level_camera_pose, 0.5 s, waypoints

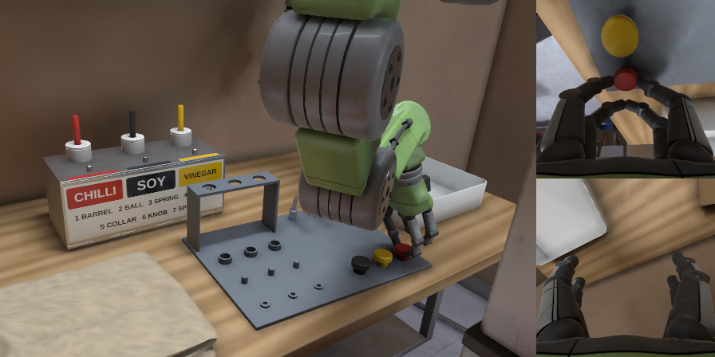R 74 244 1232, 0 100 0, -98 0 -22, 126, tips 18 -74 147, 18 74 147, -18 74 147, -18 -74 147. L 311 460 809, 27 95 12, -38 0 92, 28, tips 18 21 146, 18 -23 146, -18 -6 141, -18 6 141. Base. Camera 501, 3 39 92, 100 -6 0
R519561558500600500402500478126t500500500i500500500m500500500r500500500 L578615452527595512462500592028t500500500i500500500m500500500r500500500 B500500500

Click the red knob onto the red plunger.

L577610453527595512461500592012t500467483i500545473m500527482r500474482
